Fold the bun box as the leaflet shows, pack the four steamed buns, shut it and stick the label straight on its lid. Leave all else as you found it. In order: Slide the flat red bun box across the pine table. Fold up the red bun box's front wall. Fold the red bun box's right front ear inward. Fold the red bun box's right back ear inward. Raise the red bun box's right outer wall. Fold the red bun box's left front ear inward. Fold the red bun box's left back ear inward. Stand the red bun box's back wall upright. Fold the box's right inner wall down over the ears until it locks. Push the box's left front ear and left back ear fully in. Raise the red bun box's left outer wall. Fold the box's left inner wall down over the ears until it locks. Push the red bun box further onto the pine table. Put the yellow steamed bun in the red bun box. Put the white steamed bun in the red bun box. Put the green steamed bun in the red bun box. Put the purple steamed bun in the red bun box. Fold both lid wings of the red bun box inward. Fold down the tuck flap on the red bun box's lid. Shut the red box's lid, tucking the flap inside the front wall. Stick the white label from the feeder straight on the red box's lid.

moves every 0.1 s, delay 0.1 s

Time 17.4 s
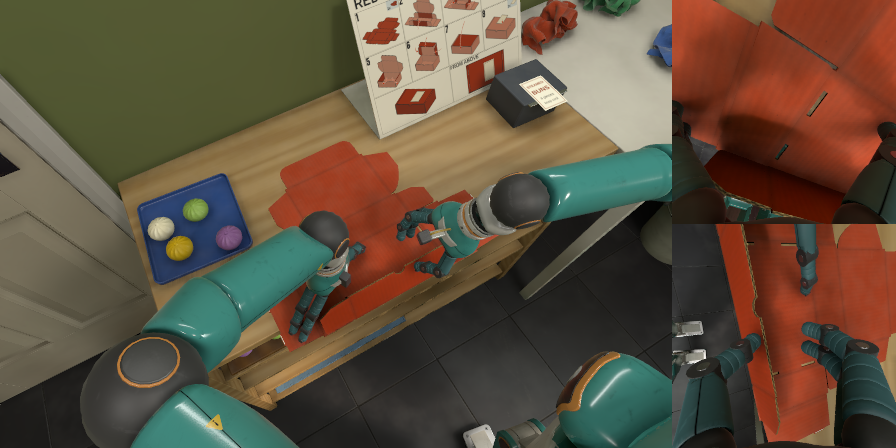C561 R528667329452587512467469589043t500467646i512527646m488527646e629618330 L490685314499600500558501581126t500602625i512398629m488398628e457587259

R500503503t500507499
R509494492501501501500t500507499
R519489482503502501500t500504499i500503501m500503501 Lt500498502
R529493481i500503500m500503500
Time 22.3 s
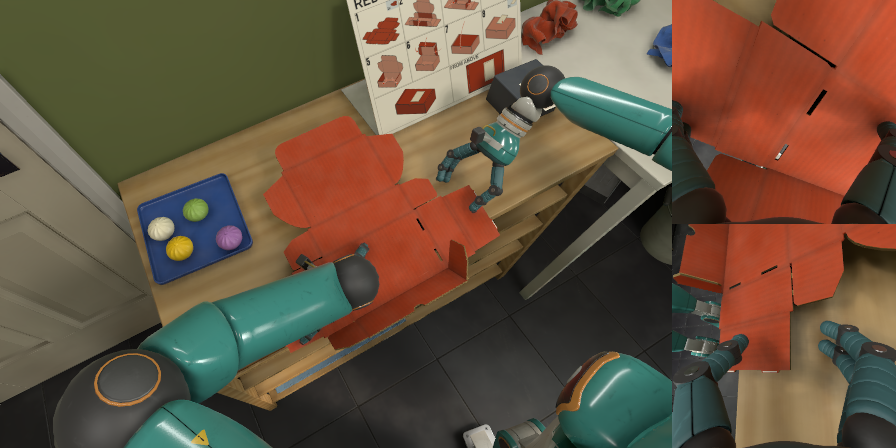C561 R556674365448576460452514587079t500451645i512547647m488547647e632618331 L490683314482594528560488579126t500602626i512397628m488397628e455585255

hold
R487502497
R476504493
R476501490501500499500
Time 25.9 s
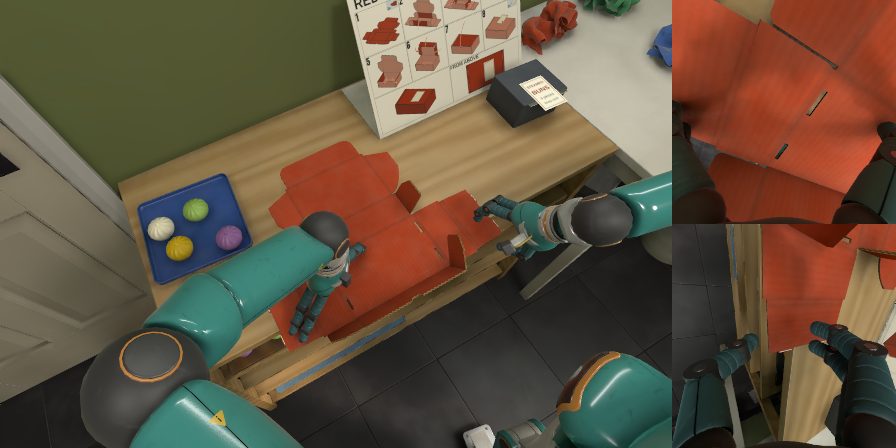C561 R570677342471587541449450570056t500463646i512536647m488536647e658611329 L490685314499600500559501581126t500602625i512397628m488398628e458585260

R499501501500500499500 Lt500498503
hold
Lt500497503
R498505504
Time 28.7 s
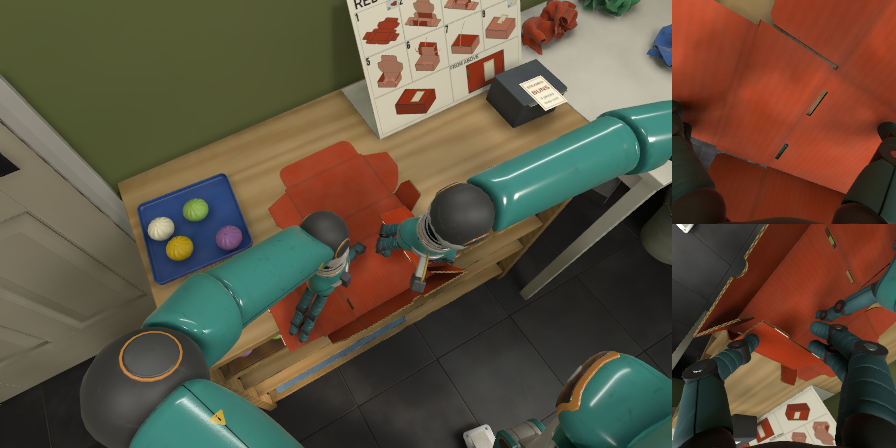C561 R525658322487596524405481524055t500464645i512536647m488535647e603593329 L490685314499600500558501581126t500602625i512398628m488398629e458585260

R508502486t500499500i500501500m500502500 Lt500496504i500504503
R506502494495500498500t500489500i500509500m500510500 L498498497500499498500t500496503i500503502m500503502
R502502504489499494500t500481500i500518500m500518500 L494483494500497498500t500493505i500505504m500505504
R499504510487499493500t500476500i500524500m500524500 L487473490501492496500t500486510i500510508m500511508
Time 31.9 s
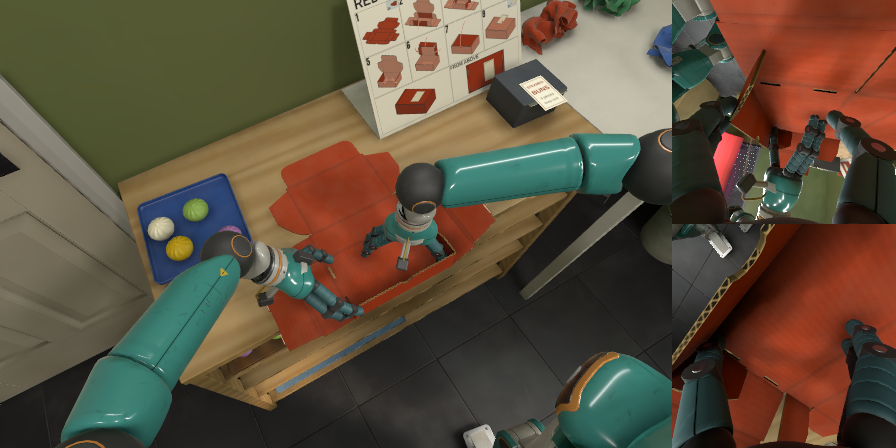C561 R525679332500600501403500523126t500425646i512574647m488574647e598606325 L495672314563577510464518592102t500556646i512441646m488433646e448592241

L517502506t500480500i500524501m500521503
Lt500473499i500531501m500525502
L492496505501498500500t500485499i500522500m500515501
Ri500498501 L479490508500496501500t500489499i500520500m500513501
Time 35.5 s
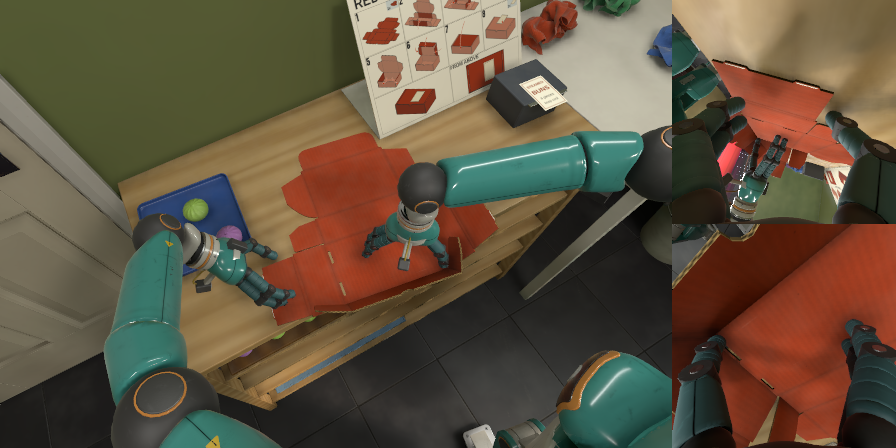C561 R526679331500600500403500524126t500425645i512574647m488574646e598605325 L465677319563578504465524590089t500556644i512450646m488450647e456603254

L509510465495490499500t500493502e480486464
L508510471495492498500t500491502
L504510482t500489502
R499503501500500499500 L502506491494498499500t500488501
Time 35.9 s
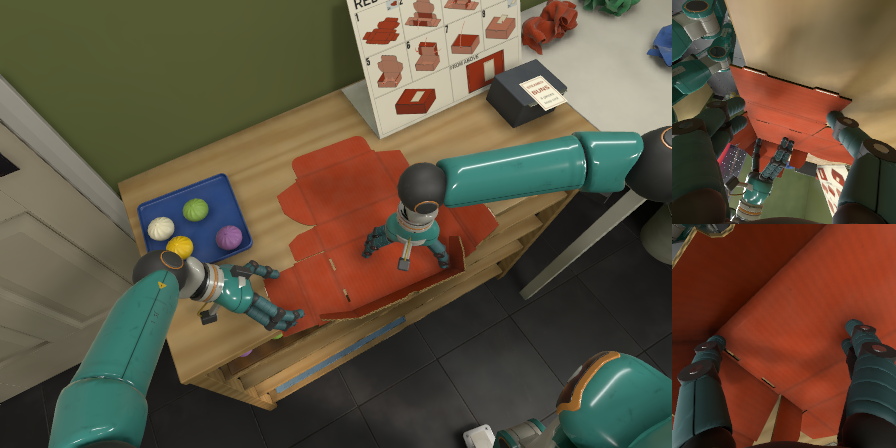C561 R526678331500600500403500524126t500425645i512574647m488574646e598605325 L468677309562578512454523586089t500557645i512450646m488450647e447596239

R499507501499500497500 L501498494t500488501
R499509500499500497500 L502494493495501500500t500498502i500491500m500491500
R500511500t500500501 L505494492499503502500t500505502i500488500m500488500
R501513500499501497500 L509497487502505506500t500506501
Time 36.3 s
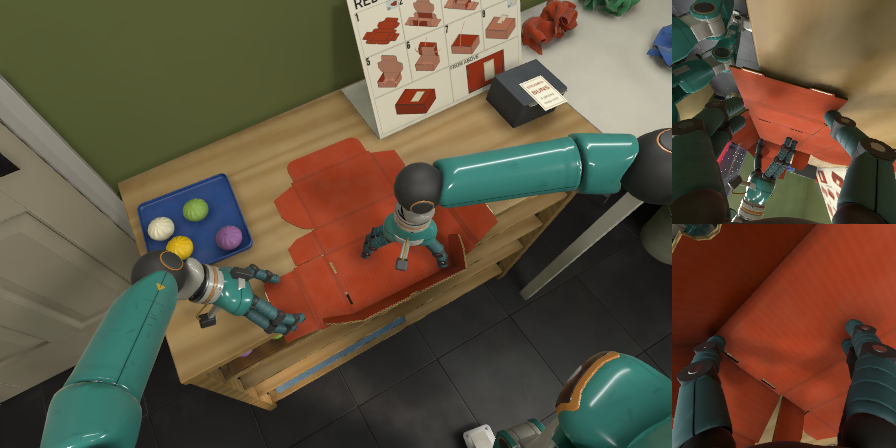C561 R525679331501600500403501523126t500425645i512574647m488574646e597606325 L468676307561579509454525585093t500556646i512446647m488446647e446594237

R501514500 L512499482504507510500t500503500
R502515500t500501500 L515500478505509512500t500499500
R502516500 L517501476505510512500
L520501480505509510500t500488503
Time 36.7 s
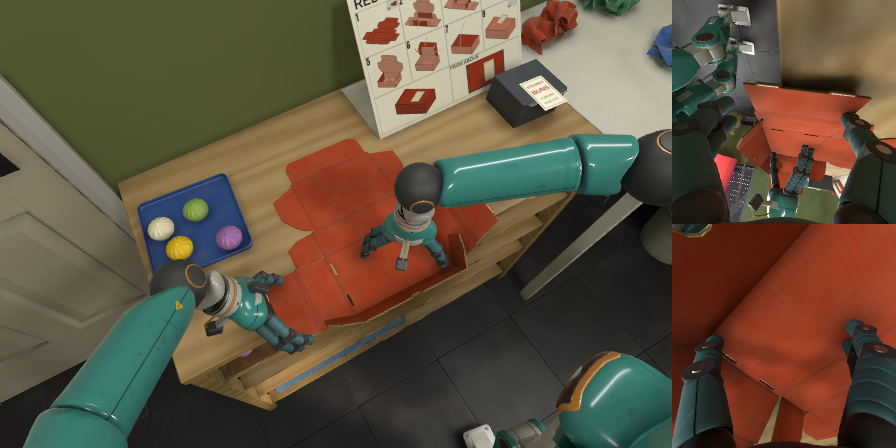C561 R525679331500600500403500523126t500423645i512575646m488575646e597606325 L473675300548587509461512591114t500569644i512439646m488438647e444587230

R502516499t500504501m500499501 L518499493504506508500t500496500
Rt500504502 L523502506502503504500t500500499
Ri500498501 L532504521e507501526
Ri500497501 L529504522500500500500t500501500
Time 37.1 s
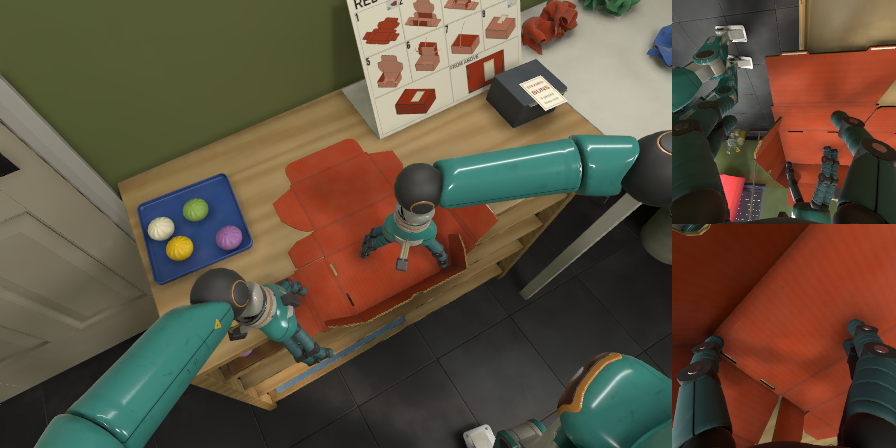C561 R525679331500600500403500523126t500423645i512576646m488575646e597606324 L485676300540591510467504594107t500562645i512439646m488438647e445583232

Rt500505502m500498501 L515502513
Ri500497501 L502501503500500500500
Rt500506502m500497501 L498500501
Ri500496502m500497502
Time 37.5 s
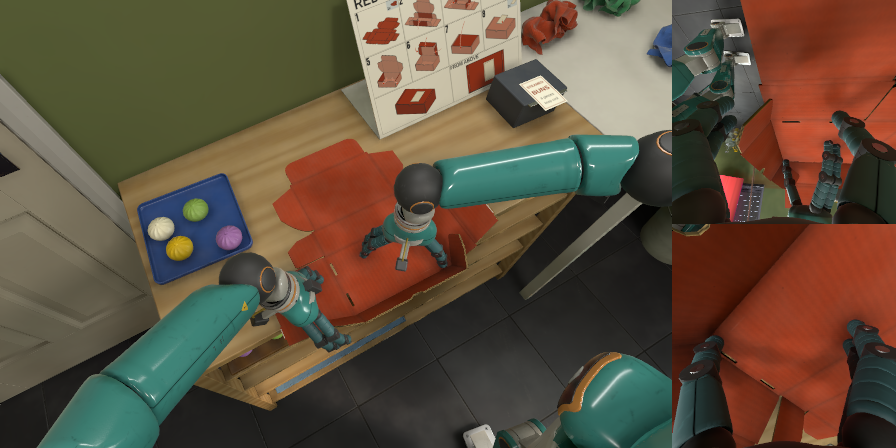C561 R525679331500600500403500523126t500423645i512575646m488575646e597606324 L488677303539592510467504594107t500563645i512439646m488438647e446584236

Rt500506503
Rm500496502 L499501502
Rt500507503i500495502 L498501503
hold
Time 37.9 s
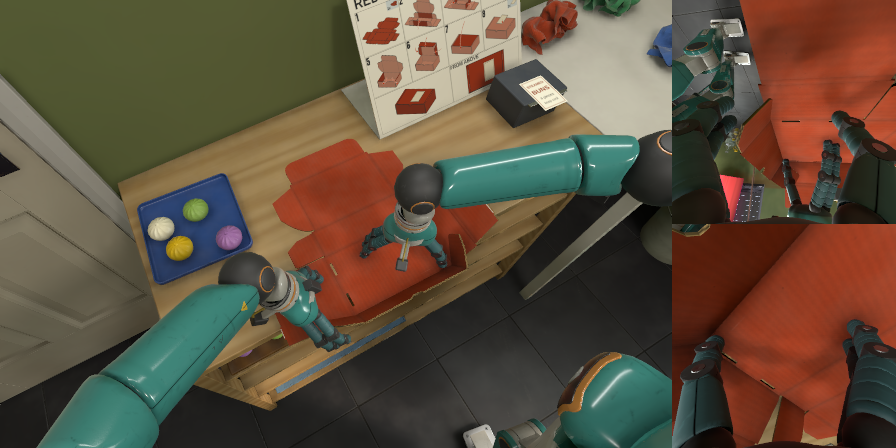C561 R525679331500600500403500523126t500423645i512575646m488575646e597606324 L488676303539591510467504594107t500563646i512439646m488438647e446584236

Ri500495502m500496502
Rt500508503
Ri500494502m500495502 L499501501
L498500503t500499500i500501500m500501500
Rt500508503 L494496512499500497500t500495501i500504501m500503501
Rt500509503i500494503 L489492521498499493500t500496500i500504500m500503500
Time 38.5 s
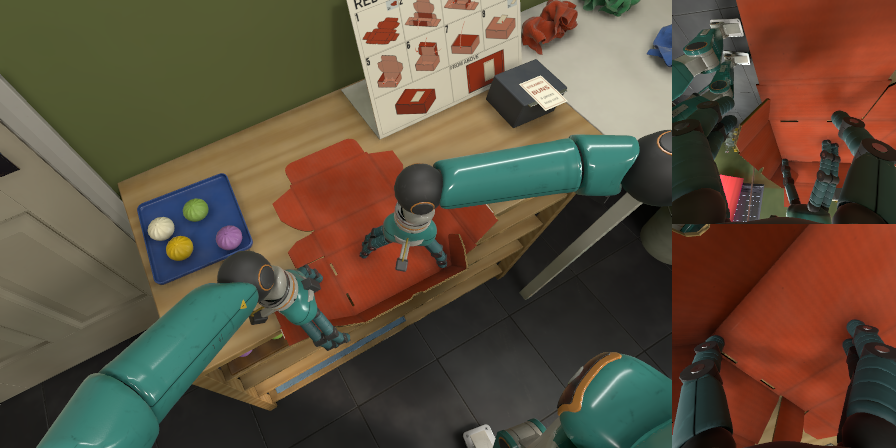C561 R525679331500600500403500523126t500423645i512575646m488575646e597606325 L488676304540591510467504594106t500562646i512439646m488439647e446584236

Rm500494502 L490492522498496489500t500495501i500505501m500504501
Ri500493503 L495494519498493486500t500487501i500511501m500511501
Rt500509504 L506497519497494485500t500477500i500517501m500518501
Rt500510504 L515499520498497486500t500476500i500518501m500520501
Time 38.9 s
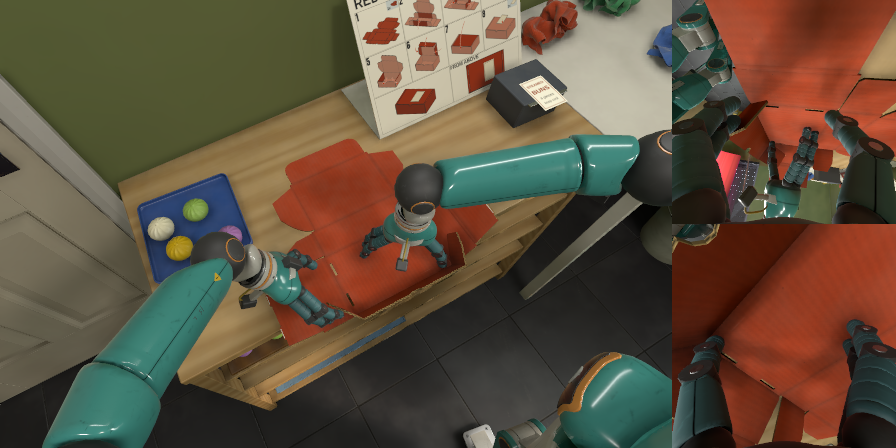C561 R525679331500600500403500523126t500424645i512575646m488575646e597606325 L485673312554583511462513592088t500552647i512448648m488445648e447588239

Ri500493503m500493503 L523500518499501491500t500478497i500518499m500521499
L527502513499504497500t500484496i500516498m500518498
Rt500511504i500492503 L526503508500505500500t500519499i500488498m500489498
L520505503500505500500t500524501i500483500m500480499
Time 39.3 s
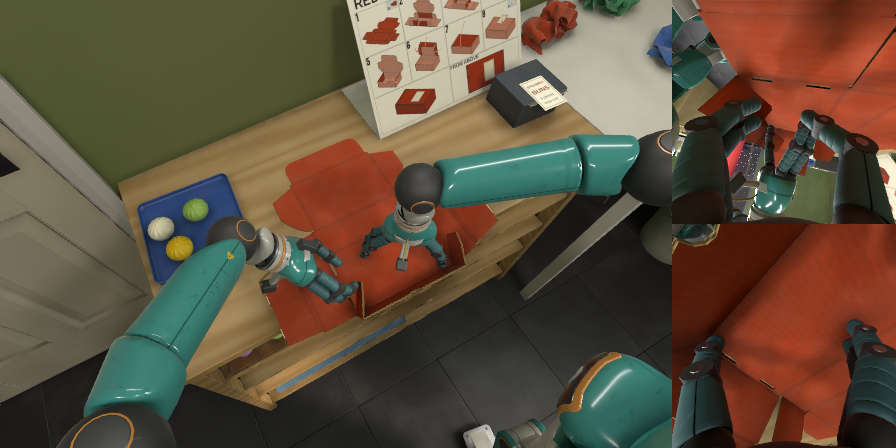C561 R525679331500600500403500523126t500424645i512575646m488575646e597606325 L497672319563577507467518593047t500530645i512466647m488466647e451594247

L511504501500503500500m500477499
L501501501t500501500i500500499m500492499
Rt500512504m500492503 L487495504500497500500t500504500i500496500m500490499
Ri500491503 L475491506500494500500t500504500i500495500m500492499
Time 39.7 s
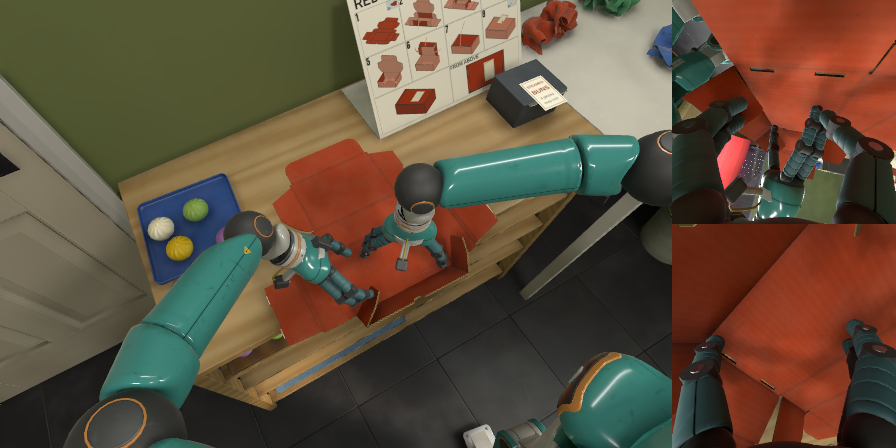C561 R525679331500600500403500523126t500424645i512575646m488575646e597606325 L500673319563577506470518594080t500548646i512454647m488447646e451595249

L470490506500494500500
Rt500512504 L469493504m500501500
L468497502m500506501
Rm500491502 L470500500t500501500m500507501
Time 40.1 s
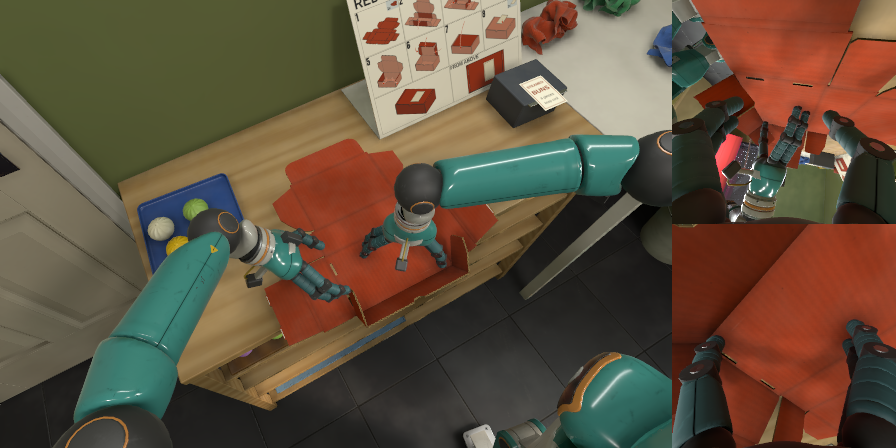C561 R525679331500600500403500523126t500424645i512575646m488575646e597606324 L485668320562578510464517591090t500553646i512448647m488443646e450593245

Rt500513504i500490503 L481501500
Rm500491503 L493501501500499500500
Rt500513505
Ri500490504
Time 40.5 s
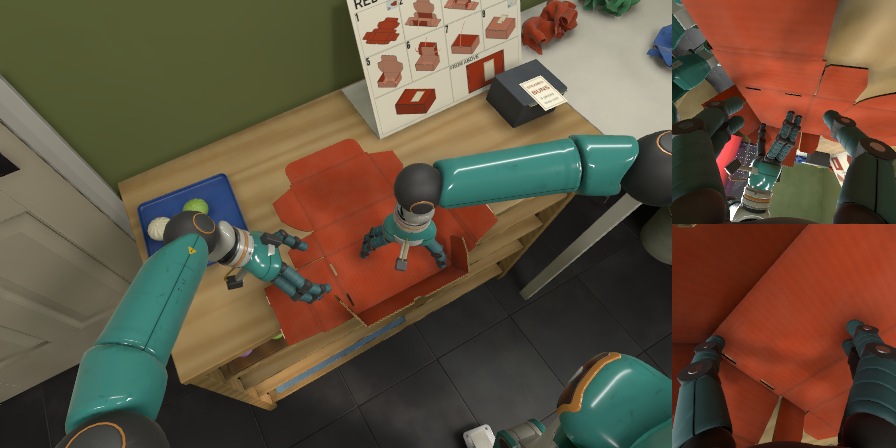C561 R525679331500600500403500523126t500424645i512575646m488575646e597606324 L481668320562577511463517591089t500553646i512448647m488447646e449594245

Rt500513505m500491504
hold
Ri500489504
Rt500513504
Rm500490504
Ri500489504
hold
Ri500489504
R503516500502501498500 L496502500501497498500t500499500i500501500m500503500
R503515499507501500500i500489504 L491502496503491494500t500490500i500508500m500509501
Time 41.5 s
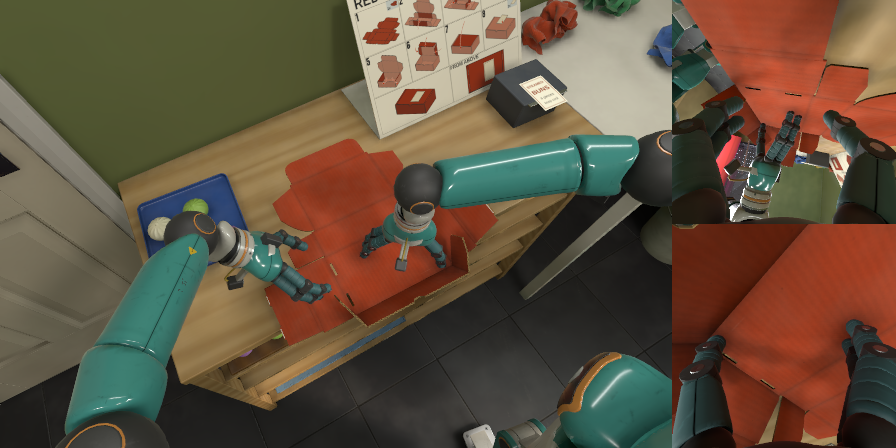C561 R525679331500600500403500523126t500425645i512574646m488574647e597606324 L481668320562578511463517591089t500553646i512448647m488447646e449594244

R504515498511501503500t500514505 L485501493504488493500t500500499i500501500m500502500
R504514498514501506500e512500506 L483500492504489494500t500491500i500507500m500508500
R504514498515501508500m500493502e512500506 L481509495502493496500t500502500i500498500m500498500
R504514499516501509500m500494502e511502504 L477525501t500502500m500498500
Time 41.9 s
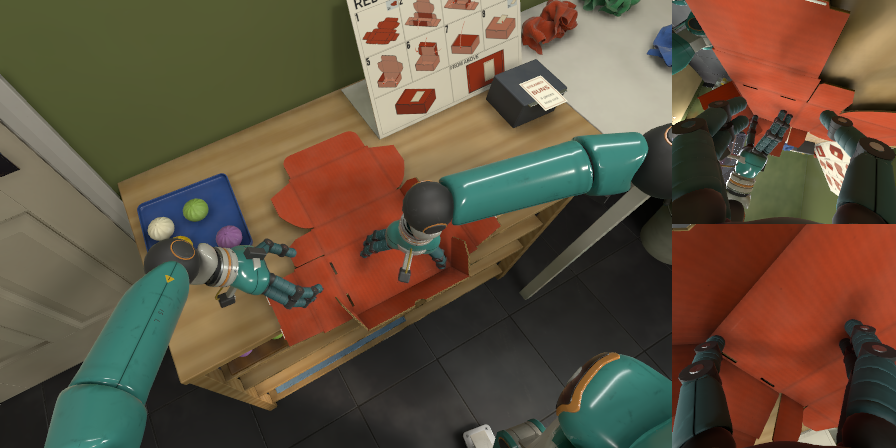C561 R525679331495599516403491523126t500424645i512574647m488572648e599604326 L476668317566571524451516586079t500549645i512452647m488453647e446595235

R503514500512501507500 L481527504
Rt500515505m500494502 L491516503
R502514502501501501500m500495501
hold
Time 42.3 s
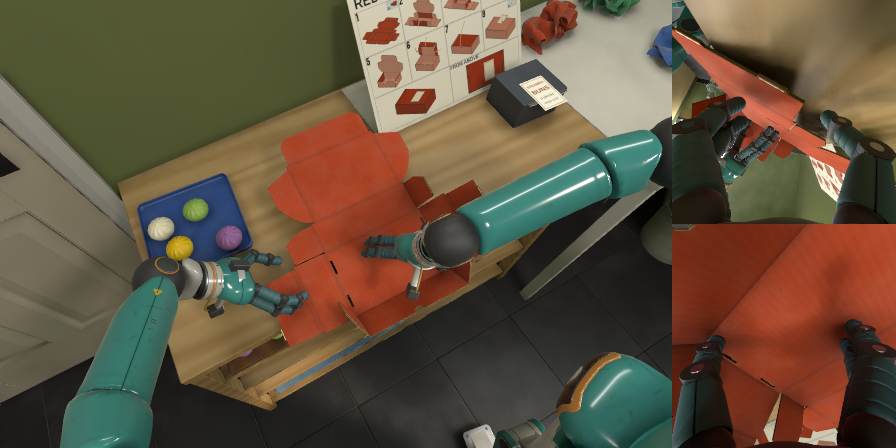C561 R525678330486594532404479520126t500424645i512574647m488572648e602602328 L469676317566570526449516585082t500550646i512451647m488451647e447601237

Rm500495501
R501514503m500496501 L505501504501500501500
L514501509503500502500
Ri500490503m500497501 L520498511504500502500
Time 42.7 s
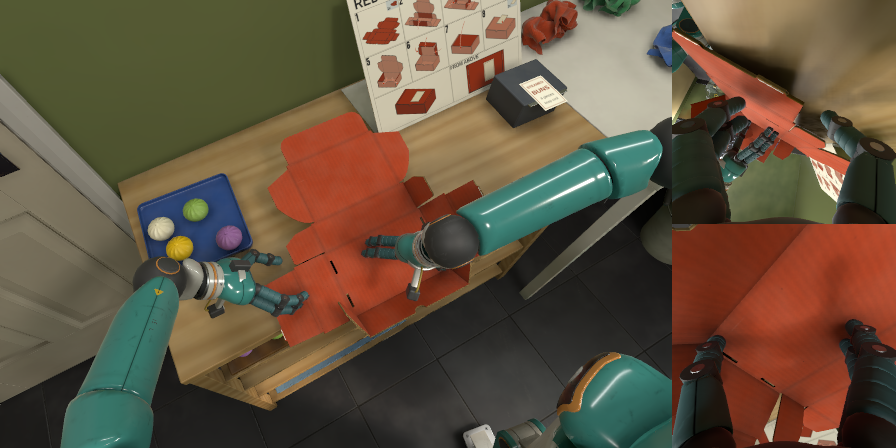C561 R525678330486594532404479520126t500425645i512574647m488572647e602602328 L470676318565571527449515585082t500550645i512450647m488451647e447600237

L519494509e499491502
Rm500498501 L516486504
L516477500
L519474501
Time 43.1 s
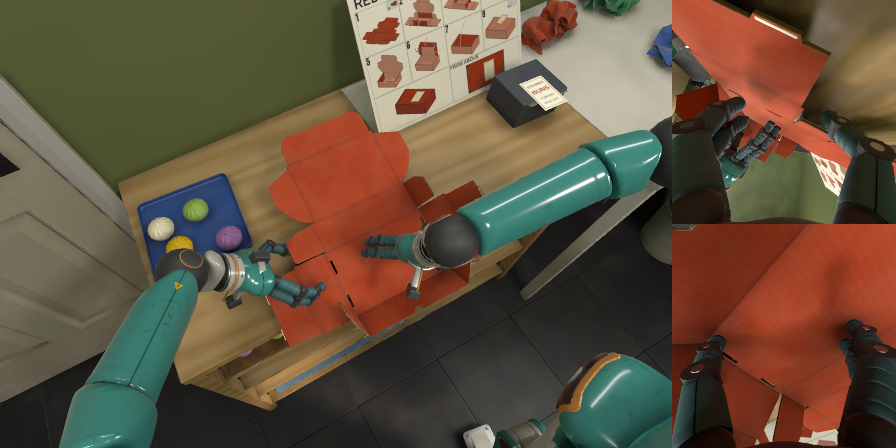C561 R525678330486594532404479520126t500425646i512574646m488572647e602603328 L478673321564571529449511585083t500551645i512450647m488451647e446597237

Rm500499502 L524479505
Rm500499501 L527488509
Ri500489504 L528496513
Rt500514504 L525503514
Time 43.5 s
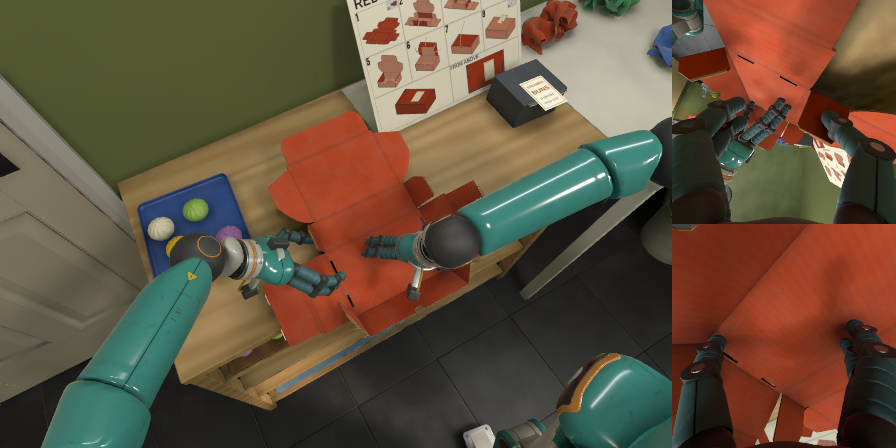C561 R525678330486594532404479520126t500425646i512574646m488573648e602603328 L487663322564571529449511585083t500551645i512450647m488451647e446591236

Rm500499500 L518509513
L511509510
Rt500513504 L504506505
L492499497t500499500
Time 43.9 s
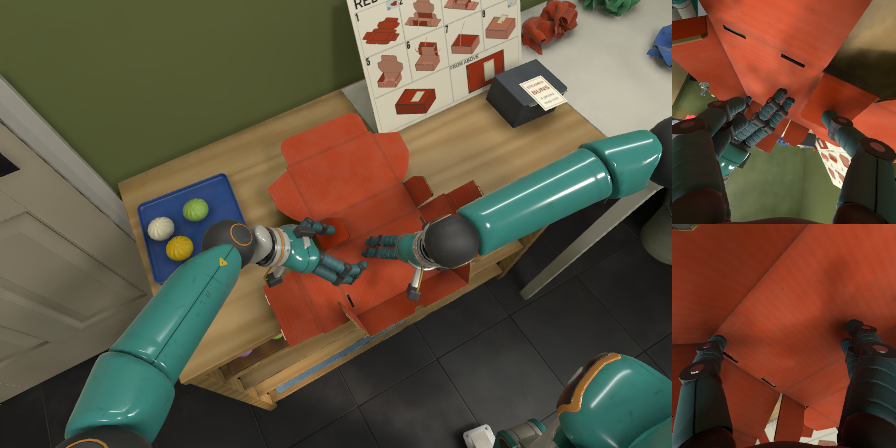C561 R526678330486594532404479520126t500426646i512574646m488573647e602603328 L496665327564571529449511585083t500551645i512450647m488451647e448593242

Rm500499500 L476492487
L466496485500499498500
L466512493501496494500
Rt500512504m500500501 L473526505500495490500
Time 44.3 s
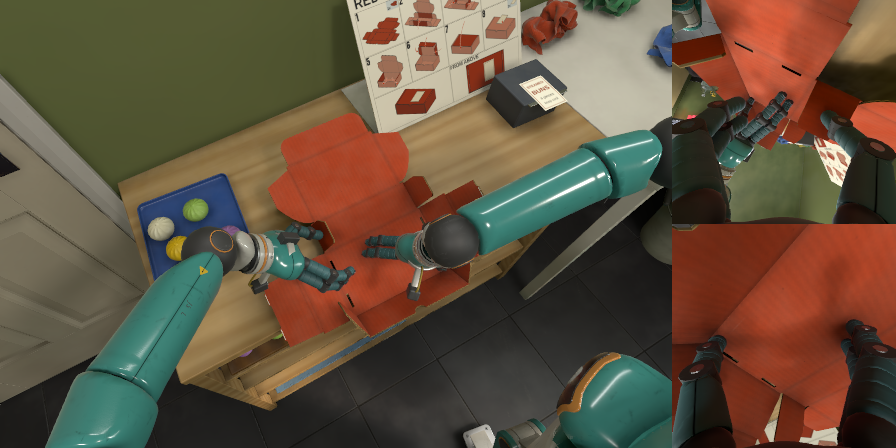C561 R526678330486594532404479520126t500426646i512574646m488573647e602603328 L488663323565570530449511585082t500550645i512450647m488451647e446592236

L485532516499495487500t500501500
L502528522499496489500
L520517523499498494500
R500514504499501500500 L525506519499499497500
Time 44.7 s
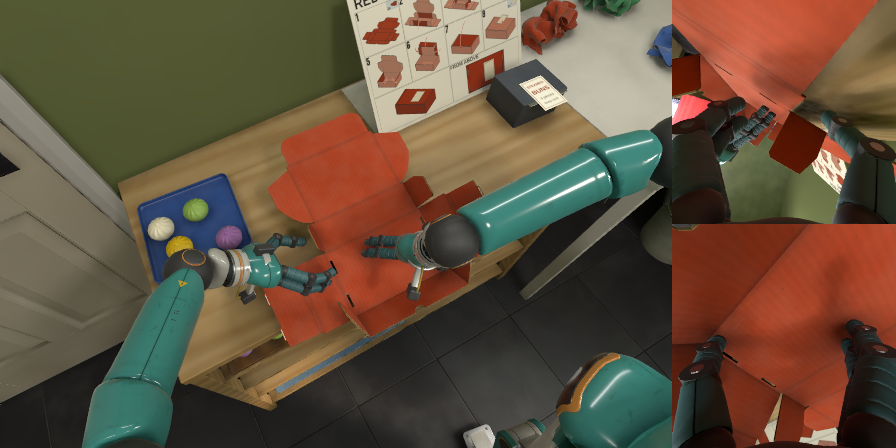C561 R525678330486594532404479520126t500425645i512574646m488573647e602603328 L482674327573559534445520581083t500551645i512450647m488451647e449605241

R500515504496501499500t500512504m500500499 L518500512e505497510
R500515505492501497500i500488504 L508496505497500499500t500508500i500492500m500491500e502493507
R500516505487501494500t500511504 L503491502493500498500t500518500i500483500m500483500
R500517505485501492500 L503491500490501496500t500528497i500480500m500481500
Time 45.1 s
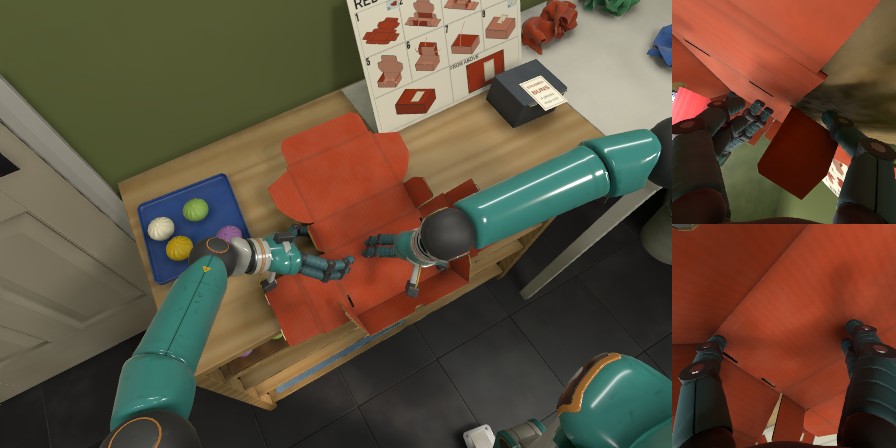C561 R525678330489596527404483521126t500425645i512574646m488573647e602603328 L490674332574557534445524580087t500553645i512449647m488449647e451606246

R500517505485501491500 L504489497489503494500t500528492i500476494m500476494
R500517503487500492500 L506490493490504495500t500526485i500473488m500473488
R501517502490500493500 L507491491494503497500t500518487i500480489m500479489
R501517500494500495500t500510504m500500501 L506494493498502498500t500510490i500488492
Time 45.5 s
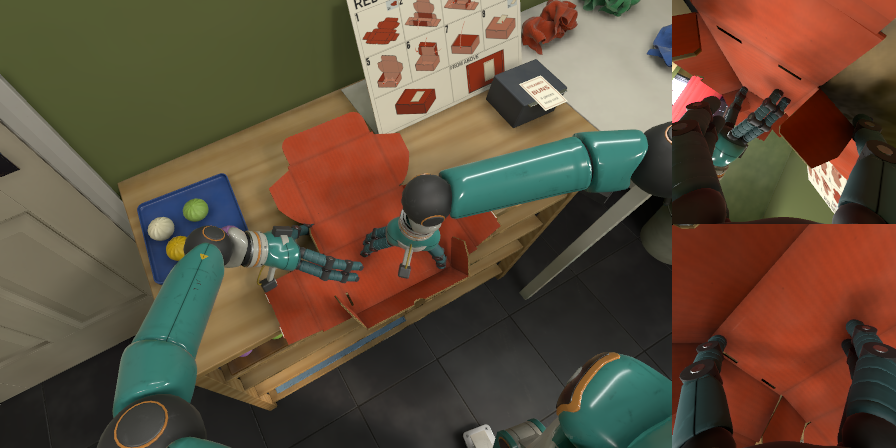C561 R525679331497600507403496524126t500426646i512574646m488574646e599604326 L492671329579556523449540576126t500588638i512420642m488421642e453604249

hold
Lt500499500
Lt500497502
Rt500509503 Lt500496504
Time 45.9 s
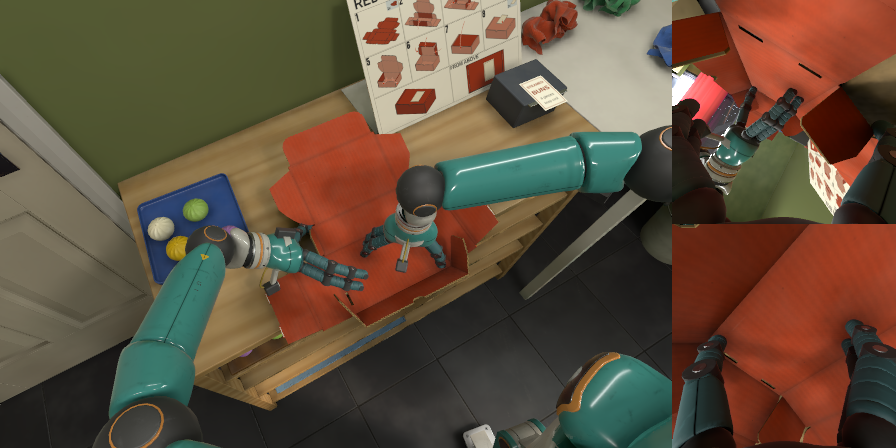C561 R525679331499600502403499524126t500426646i512574647m488574647e597605325 L493670327581555520451544575126t500598628i512409635m488409635e452604248

Lt500495505
L500499501t500494505
R502517499498500497500t500509503 L504499497502502501500t500504496i500489494m500489493
R502517499497500496500 L509498491503504501500t500505495
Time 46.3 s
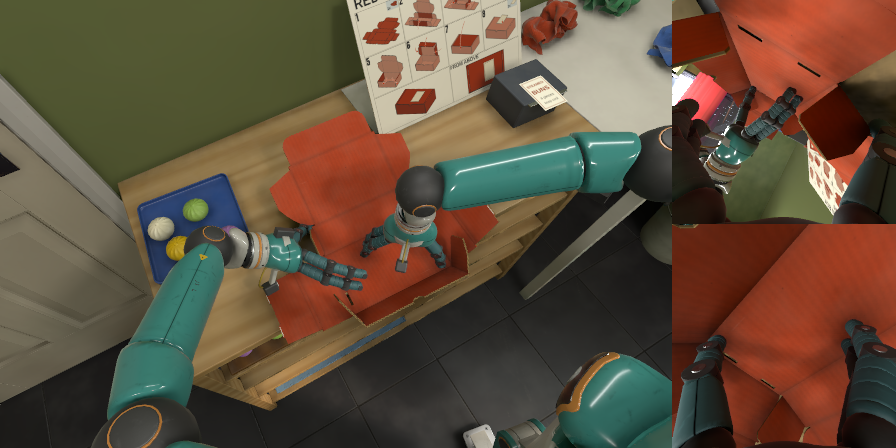C561 R525679331500600502403499524126t500425646i512574647m488574647e597605325 L493669327581555521451543576126t500598629i512405633m488406634e452603247

Rt500509503m500500499 L513498486505505501500t500505495
Rt500508503 L513498483506506500500
R502517499498500496500 L514502481507509500500
Rm500501500 L510505481509512502500
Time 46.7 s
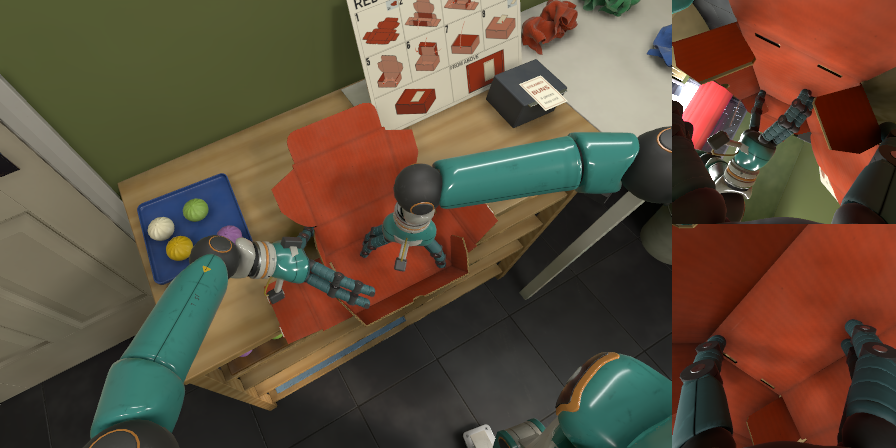C561 R525679331500600500403500524126t500425646i512574647m488573646e597605325 L497668321581555521455536582126t500602625i512397629m488399630e449601242

L506509481511513503500
L502513483513513503500
L500516486515511503500
L501517489516509503500
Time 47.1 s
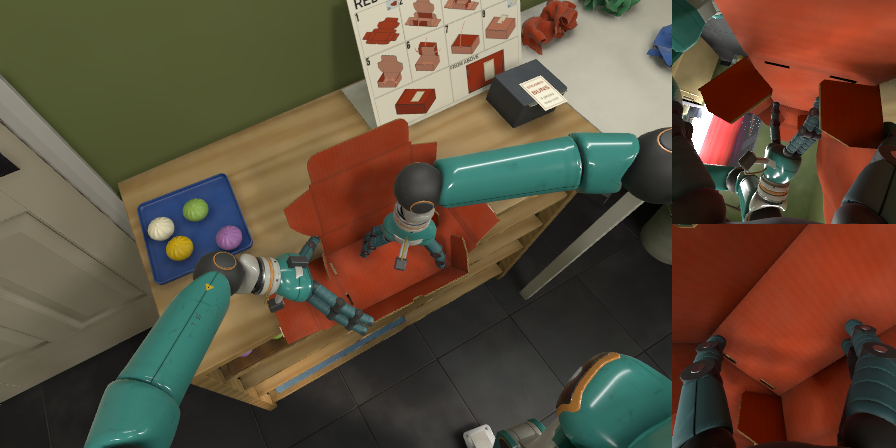C561 R525679331500600500403500524126t500425646i512574647m488574646e597605325 L498671315580556519465519592126t500602625i512397629m488399630e447602238

Rt500508503 L502518493516506504500
L503518496516503506500
Rm500501500 L506515500514498506500
L512508504509492504500t500501499
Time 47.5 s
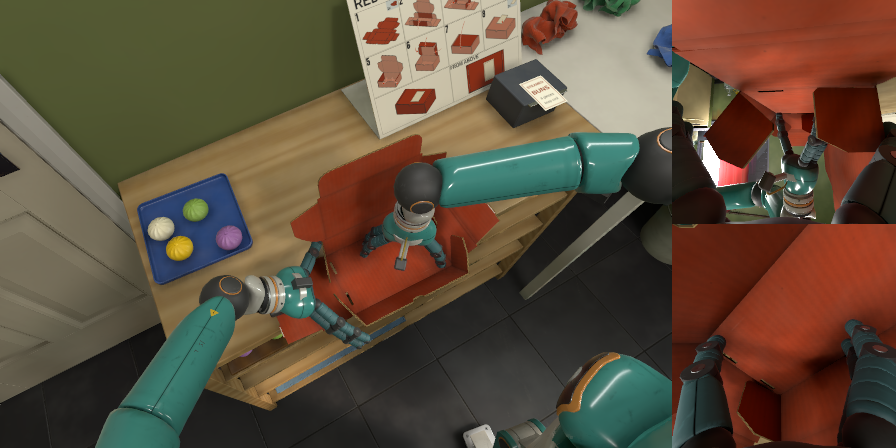C561 R525679331500600500403500524126t500425646i512574647m488574646e597605325 L498677314577557530468493595126t500602625i512397629m488399630e446606232

R503516499 L512503505504491501500t500501500i500510506m500510506
L507500503t500500501i500514508m500513508
R502515499 L503500502i500512507m500499500
L501500503t500499501i500511507m500495497
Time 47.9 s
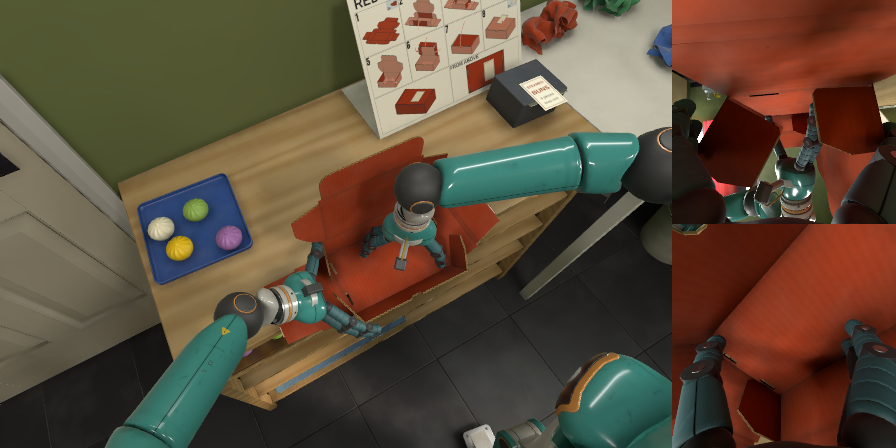C561 R525679331500600500403500524126t500425646i512574647m488574647e597605325 L500678315572556541458487590126t500603625i512408635m488407635e445606227

R503514499 L500500503t500498501i500506504m500500499
Rt500507503 L499500502t500495503i500501500m500510505
R502513499 L499500501501502501500t500496503i500499499
L498500501t500496504i500500499m500506504
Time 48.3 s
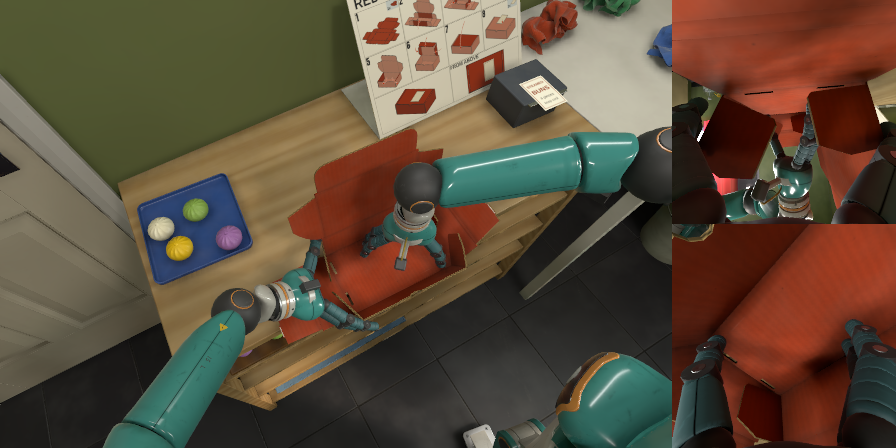C561 R525679331500600500403500524126t500425646i512574647m488574647e597605325 L499677316572556541459487590126t500601626i512414639m488408634e445606228

R502512499 L497501502500502500500t500496504i500501501
Ri500489504 L497501502m500501501
R502511499t500506502 L498501501t500497502i500502501m500502501
L498500501t500497502i500503501m500503501
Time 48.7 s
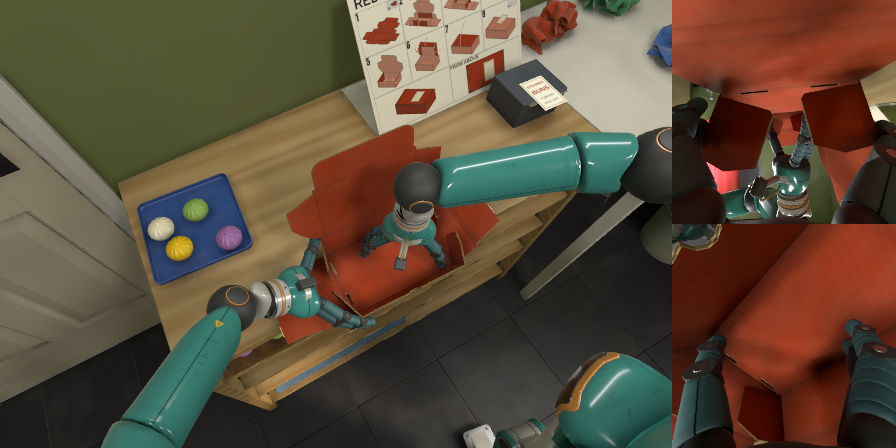C561 R525679331501600500403500524126t500425646i512574647m488574647e596605325 L497677317573555540460487591126t500598629i512415639m488411637e445607229

R502510499 L497500502m500503502
L496500502500501500500i500501501
R502509499t500504501 L496500502m500503502
L496500502t500499501i500501501
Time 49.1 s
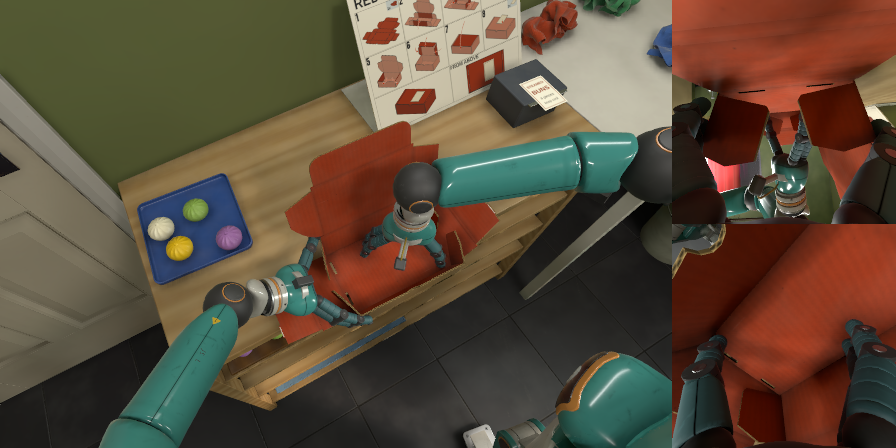C561 R525679331501600500403501524126t500426646i512574647m488574647e596605325 L496676318574555539461487591126t500596630i512417640m488412638e446607229

Lt500498502i500502502m500504503
Rt500503501 L498501501t500497502i500503502m500505503
Rt500502501 Lt500496502i500504502m500507503
R502509499i500489504 Lt500495503i500505502m500508504
